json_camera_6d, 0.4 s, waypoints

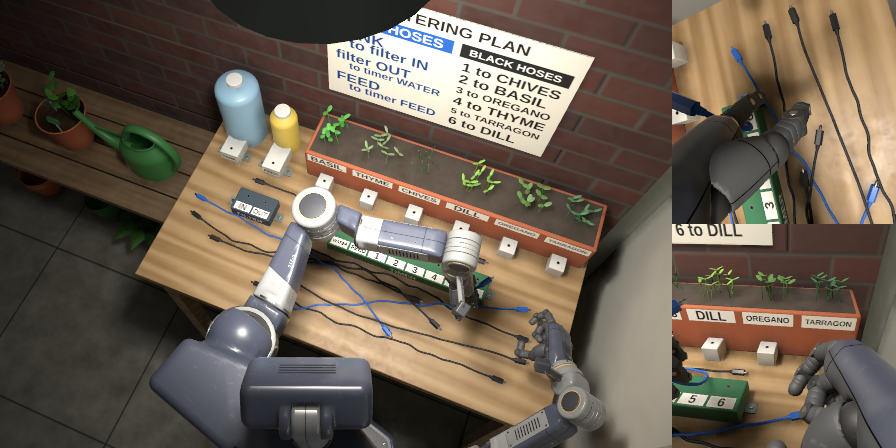R 418 241 1373, -47 -4 88, 52 -82 24, 25, tips 16 19 106, 16 75 108, 7 43 74, -10 40 66, -21 39 60. L 221 158 1384, -55 32 77, -83 -22 -51, 49, tips 68 -87 86, 34 -146 93, 5 -157 98, -23 -148 93, -49 -123 83. Base. Camera 2372, -2 -42 -91
{"right": {"position": [0.418, 0.241, 1.373], "rotation": [-0.715, -0.572, -0.403, 0.520, -0.820, 0.240], "gripper": 0.025, "thumb": [0.016, 0.019, 0.106], "index": [0.016, 0.075, 0.108], "middle": [0.007, 0.043, 0.074], "ring": [-0.010, 0.040, 0.066], "little": [-0.021, 0.039, 0.060]}, "left": {"position": [0.221, 0.158, 1.384], "rotation": [-0.008, 0.920, -0.391, -0.833, -0.222, -0.506], "gripper": 0.049, "thumb": [0.068, -0.087, 0.086], "index": [0.034, -0.146, 0.093], "middle": [0.005, -0.157, 0.098], "ring": [-0.023, -0.148, 0.093], "little": [-0.049, -0.123, 0.083]}, "base": [0.000, 0.000, 0.000]}

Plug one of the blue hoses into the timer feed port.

{"right": {"position": [0.433, 0.252, 1.366], "rotation": [-0.710, -0.629, -0.317, 0.562, -0.777, 0.285], "gripper": 0.026, "thumb": [0.016, 0.019, 0.106], "index": [0.016, 0.076, 0.107], "middle": [0.007, 0.044, 0.074], "ring": [-0.010, 0.041, 0.066], "little": [-0.021, 0.039, 0.060]}, "left": {"position": [0.203, 0.160, 1.400], "rotation": [-0.243, 0.887, -0.393, -0.721, -0.436, -0.539], "gripper": 0.049, "thumb": [0.068, -0.087, 0.086], "index": [0.034, -0.146, 0.093], "middle": [0.005, -0.157, 0.097], "ring": [-0.023, -0.148, 0.093], "little": [-0.049, -0.124, 0.082]}, "base": [0.000, 0.000, 0.000]}
